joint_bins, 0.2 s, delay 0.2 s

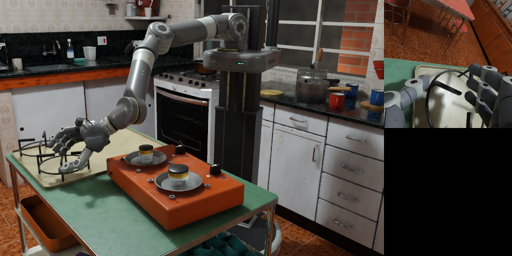R joints 29 92 50 58 66 -74 12, 870 -252 82, 49 -68 -55, -51 -73 46, 70, tips 0 -48 176, 30 46 178, 0 46 178, -30 46 178. Torso joints 942. Base. Camera 1651 640 545, -84 -44 -31, -47 88 1

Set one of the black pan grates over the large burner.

128 128 128 128 128 128 128 89 128 138 128 128 119 128 128 119 128 128 119 127 128 128 128 128
